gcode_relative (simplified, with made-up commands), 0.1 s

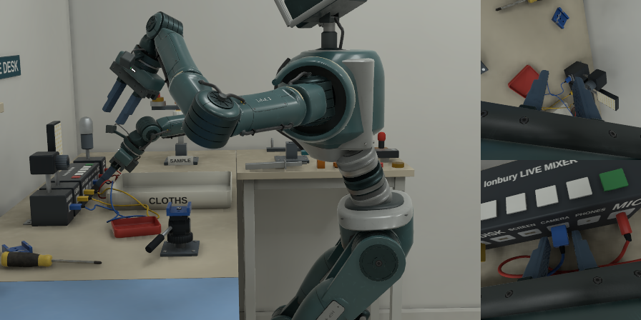R 702 -181 42, 67 14 -73, 21 -98 1, 33. L 463 287 300, 56 -1 -83, 77 -36 53, 36. Base. Camera -89 1674 466, 19 -96 -18, -98 -20 -2

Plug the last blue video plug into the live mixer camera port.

T1 G91 G1 X-0.8 Y-0.2 Z4.6
